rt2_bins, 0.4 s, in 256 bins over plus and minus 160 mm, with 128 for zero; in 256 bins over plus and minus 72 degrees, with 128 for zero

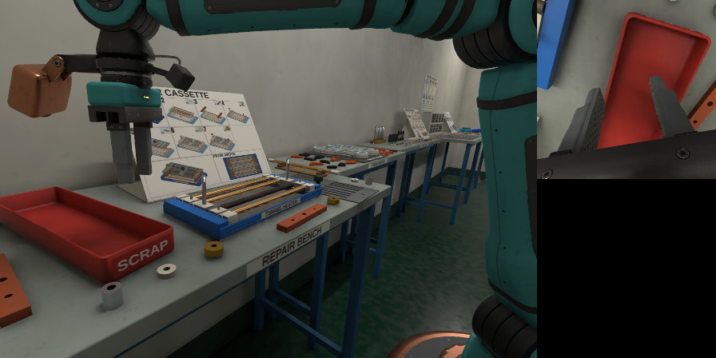R 302 697 121, -1 0 -100, -91 42 1, 44. Camera -136 673 217, 89 -39 -25, -40 -92 3

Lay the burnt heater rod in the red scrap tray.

0 163 46 129 128 128 170 153
